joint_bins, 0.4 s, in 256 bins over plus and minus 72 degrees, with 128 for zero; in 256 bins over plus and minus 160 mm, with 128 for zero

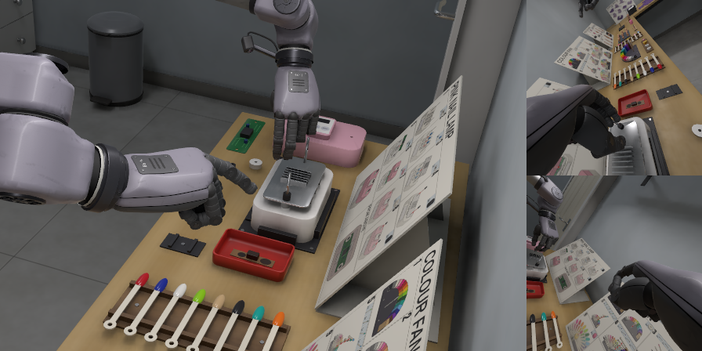R joints -34 24 127 66 -38 -53, 330 -200 293, 35 33 -88, 64 60 48, 0, tips 32 78 95, 26 110 122, 5 41 64, -11 37 59, -27 36 54. L joints -17 14 104 48 -72 -72, 301 244 152, 0 0 -100, -37 93 0, 24, tips 15 -27 124, 22 -66 125, 5 -66 125, -11 -40 66, -27 -38 59. Torso joints 700. Base. Camera 540 -801 759, -21 82 -53, 95 30 10

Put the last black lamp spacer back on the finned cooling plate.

128 128 128 128 128 128 0 128 128 128 128 128 128 128 128 128 128 128 128 128 128 128 110 145 122 145 161 132 65 128 128 128 128 128 128 128 128 128 128 128 128 128 128 128 128 128 128 128
